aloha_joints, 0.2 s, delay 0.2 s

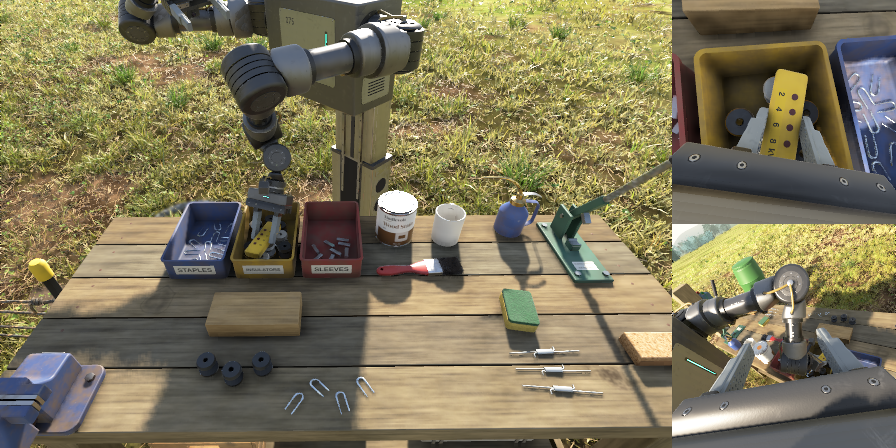R joints 85 38 -32 135 -64 15 -53, 383 -50 535, 8 92 -37, 98 -14 -14, 82. L joints 93 -6 -141 118 -74 -38 65, 462 166 62, 51 23 -83, 41 -91 0, 41. Torso joints 869. Camera 843 809 711, -55 -54 -64, -70 71 0
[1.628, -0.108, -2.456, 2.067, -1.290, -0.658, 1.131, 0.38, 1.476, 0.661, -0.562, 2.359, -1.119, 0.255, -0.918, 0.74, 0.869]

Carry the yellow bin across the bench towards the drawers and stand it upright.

[1.668, -0.103, -2.436, 2.110, -1.306, -0.635, 1.152, 0.22, 1.336, 0.686, -0.642, 2.262, -1.152, 0.143, -1.154, 0.12, 0.869]
